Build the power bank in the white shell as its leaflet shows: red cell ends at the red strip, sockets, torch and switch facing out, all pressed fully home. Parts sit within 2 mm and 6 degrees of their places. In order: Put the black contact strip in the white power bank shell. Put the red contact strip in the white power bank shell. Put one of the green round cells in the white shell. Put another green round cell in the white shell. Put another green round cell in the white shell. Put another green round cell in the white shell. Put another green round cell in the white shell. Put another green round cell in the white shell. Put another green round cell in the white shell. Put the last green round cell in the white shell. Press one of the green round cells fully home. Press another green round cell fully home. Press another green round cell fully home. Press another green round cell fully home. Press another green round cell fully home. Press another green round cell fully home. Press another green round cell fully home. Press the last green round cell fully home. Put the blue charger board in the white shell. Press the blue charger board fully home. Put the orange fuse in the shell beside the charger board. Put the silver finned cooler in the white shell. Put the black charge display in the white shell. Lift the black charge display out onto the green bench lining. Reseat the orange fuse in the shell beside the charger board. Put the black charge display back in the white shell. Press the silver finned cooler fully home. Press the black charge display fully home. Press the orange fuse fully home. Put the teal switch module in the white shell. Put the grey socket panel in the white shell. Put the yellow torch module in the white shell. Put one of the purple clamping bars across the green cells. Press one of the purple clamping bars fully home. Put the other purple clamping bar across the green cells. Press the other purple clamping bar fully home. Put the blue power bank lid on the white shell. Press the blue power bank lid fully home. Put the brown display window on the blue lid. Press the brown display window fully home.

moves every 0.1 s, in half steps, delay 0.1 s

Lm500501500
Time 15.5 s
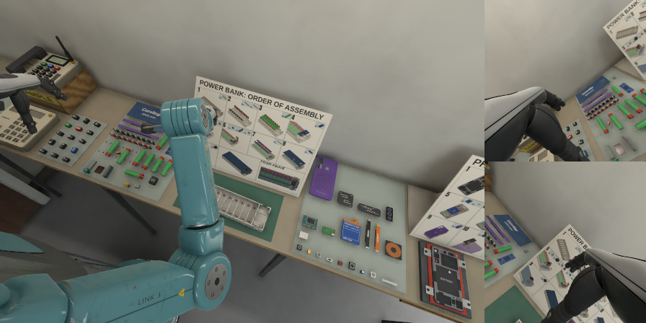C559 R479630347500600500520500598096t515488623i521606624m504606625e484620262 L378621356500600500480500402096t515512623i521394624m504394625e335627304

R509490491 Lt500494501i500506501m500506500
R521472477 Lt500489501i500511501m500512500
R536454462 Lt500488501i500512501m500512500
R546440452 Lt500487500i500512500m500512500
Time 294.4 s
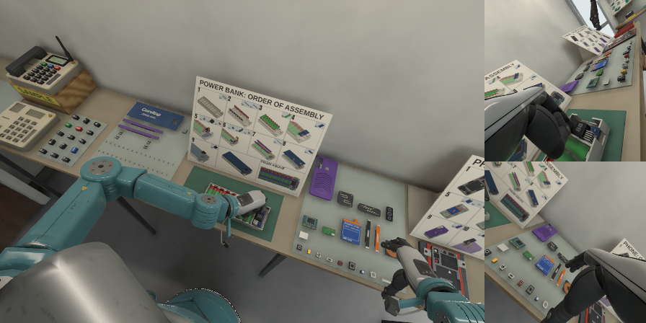C559 R593654270500600500533500594096t515488623i521606624m504606625e587653192 L521682316533594511422533447000t521456580i518453624m506457574e416644320

L501502497500478500500
L502500499500478500500
L502498499500486500500
L500494500500498500500i499498501
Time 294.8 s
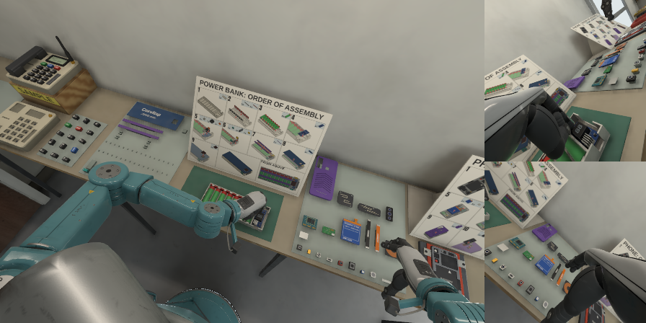C559 R593654269500600500533500594096t515488623i521606624m504606625e587653192 L521682316531594515430533436000t521456580i518453624m506457574e420647319

L496488505501518502500
L493484508501532502500i500499500
L494488506500526500500
hold
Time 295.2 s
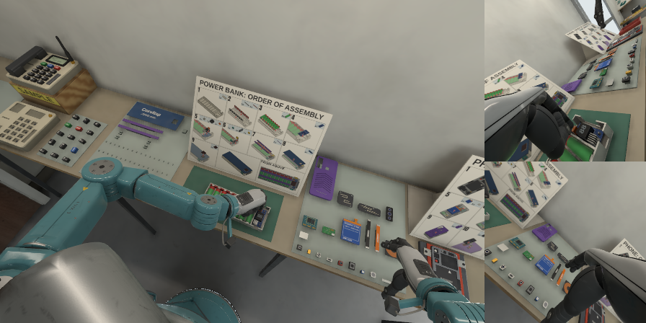C559 R593654270500600500533500594096t515488623i521606624m504606625e587653192 L520679316532594510420533449000t521456580i517452624m506457574e415643321

Li500501500
L500500500i500502500
Li500501500
Li500499500
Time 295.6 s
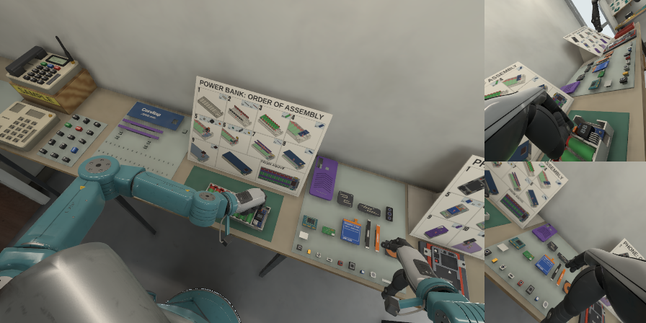C559 R593654270500600500533500594096t515488623i521606624m504606625e587653192 L520679316533594510420533449000t521456580i517453624m506457574e414643321

Li500499500
hold
hold
L504508498i500498501e503500501
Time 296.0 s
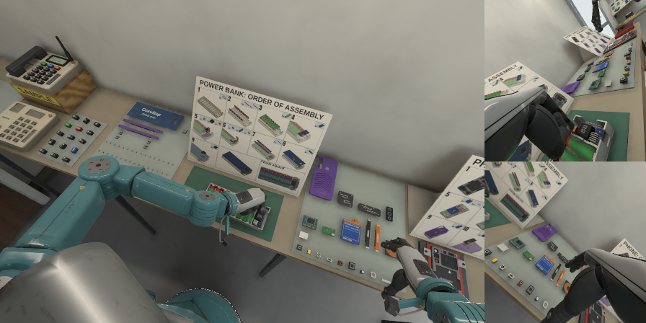C559 R593654270500600500533500594096t515488623i521606624m504606625e587653192 L520679316532594510420533449000t521456580i518455624m506457574e414643321

L505516497e505506497
L505516497e504508498
L502510499499498498500
L500506500499494498500i499499500
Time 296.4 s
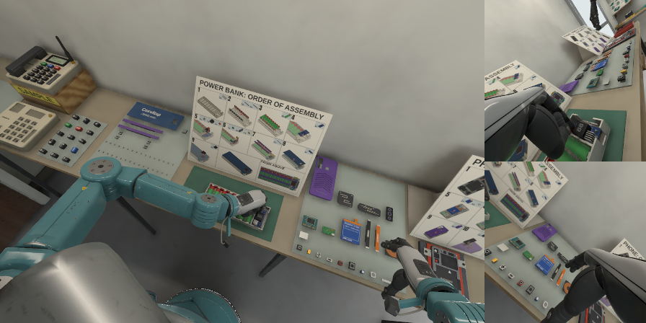C559 R593654269500600500533500594096t515488623i521606624m504606625e587653192 L521682316533594510421533449000t521456580i518453624m506457574e415644321

L500502500500490500500
L502498499501492502500
L500494500
L496488502500504500500
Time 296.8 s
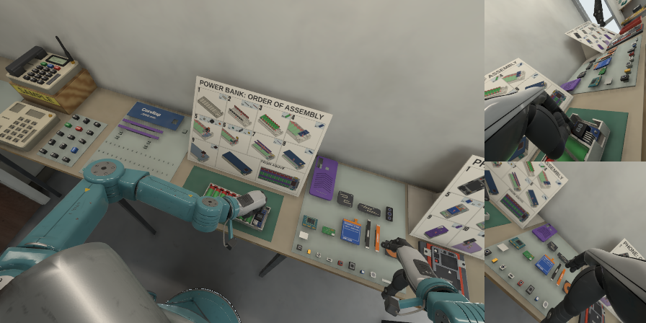C559 R594654270500600500533500594096t515488623i521606624m504606625e587653192 L521682316532594511423533445000t521456580i518454624m506457574e417645320

L493484504500510500500
L495486503i500498501
L499494503500504500500
hold
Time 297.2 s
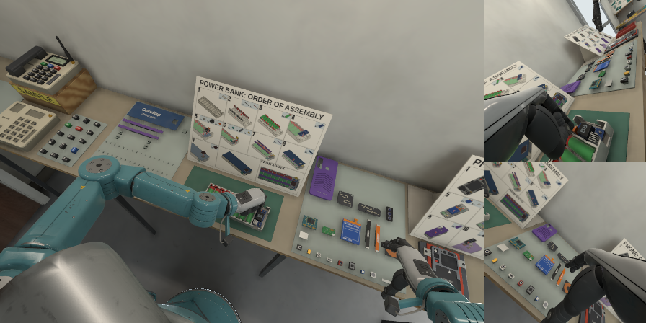C559 R593654270500600500533500594096t515488623i521606624m504606625e587653192 L520679316533594510421533449000t521456580i518453624m506457574e414643321

hold
hold
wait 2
L497510499
L497520499
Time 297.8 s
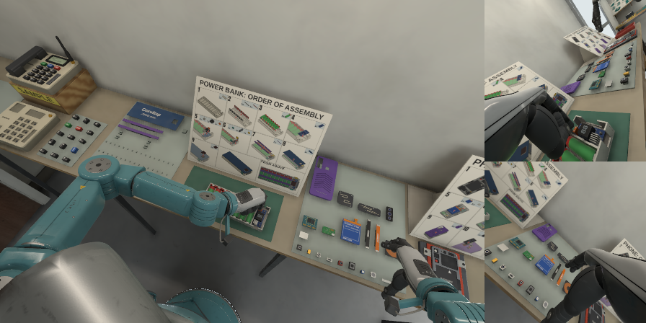C559 R593654269500600500533500594096t515488623i521606624m504606625e587653192 L520680316533594510421533449000t521456580i518452625m506457574e414643321

L498520501
L500514500
L500514500
L500518500500500500500
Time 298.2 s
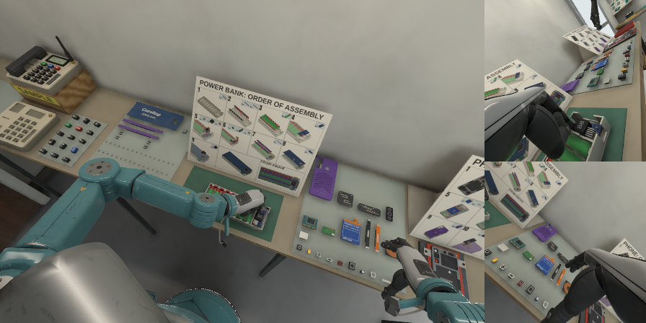C559 R593654269500600500533500594096t515488623i521606624m504606625e587653192 L520682316533594510421534449000t521456580i518453624m506457574e414645320

L500522500i499499500
L499526498
L500526500
L498524501i500499500
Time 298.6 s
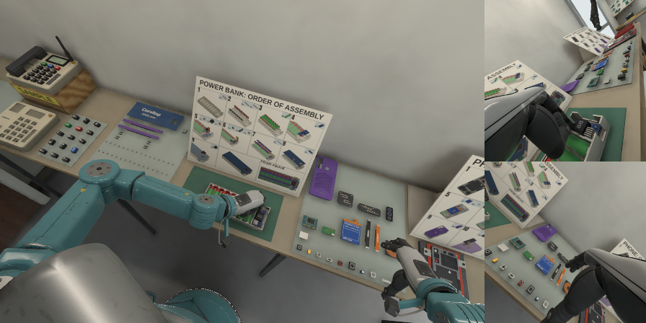C559 R593654269500600500533500594096t515488623i521606624m504606625e587653192 L520682316535593511421535449000t521456580i517454624m506457574e413646320

L498514501e503496501
L498504501e502490504
L500494500e504488503
L499484498e503488505
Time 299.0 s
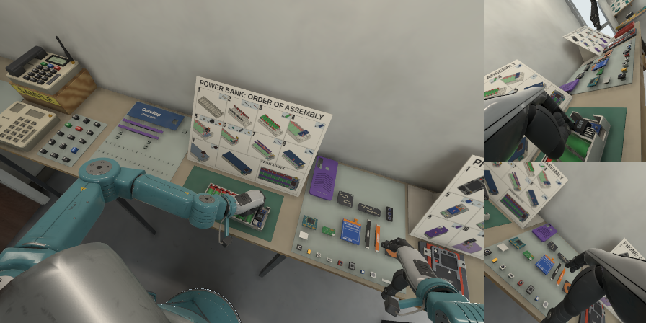C559 R594654270500600500533500594096t515488623i521606624m504606625e587653192 L520682317533594510421533449000t521456580i518454624m506457574e414644321

L499476498e503486505
L500480500i500499500
L501486502
hold
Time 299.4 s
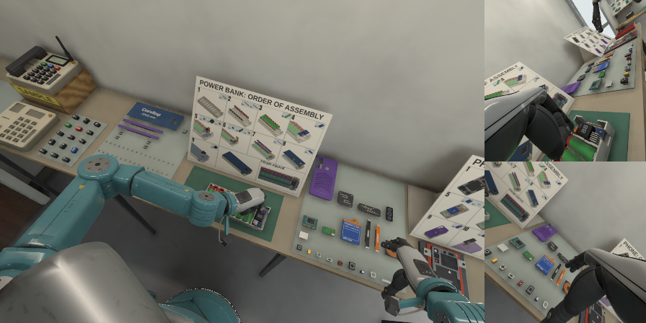C559 R593654269500600500533500594096t515488623i521606624m504606625e587653192 L520678316533594510421533449000t521456580i518455623m506457574e414642321

Li500499500
hold
hold
Li500499500
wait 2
L503496501497508511500
L504492503495518523500
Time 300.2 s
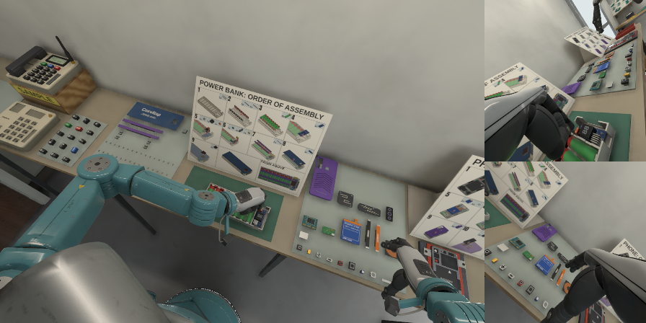C559 R593654270500600500533500594096t515488623i521606624m504606625e587653192 L520678316528596508417528452000t521457580i518456623m506457574e415640322

L506492503493526533500
L505496502493532538500
L504496500494530535500
L504496500497522527500
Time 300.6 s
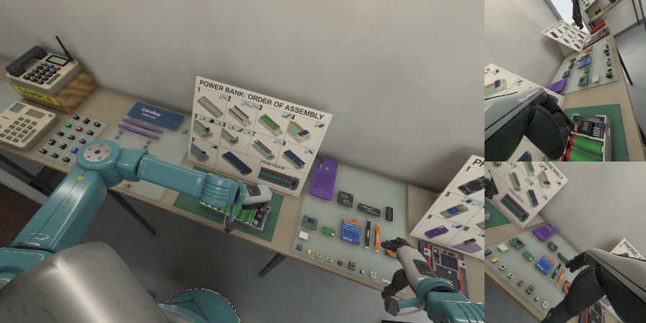C559 R593654270500600500533500594096t515488623i521606624m504606625e587653192 L520677316506600500405506468000t521457580i518456623m506457574e422627324

L502498499499512514500
hold
hold
hold
Li499495502
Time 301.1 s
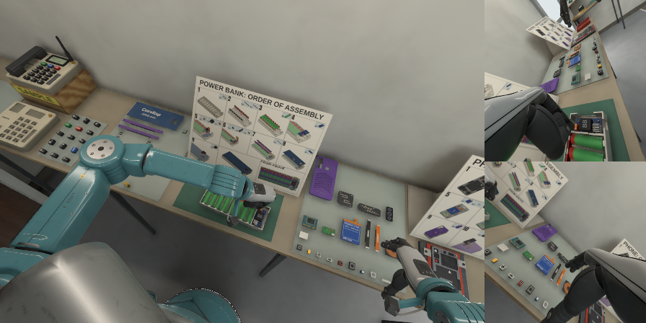C559 R593654270500600500533500594096t515488623i521606624m504606625e587653192 L520677316500600500404500473000t521457580i518456623m506457574e425624323

Lt500499507i498487504
Lt499507528i497469505
Lt496531543i497454502
Lt495550535i499455498
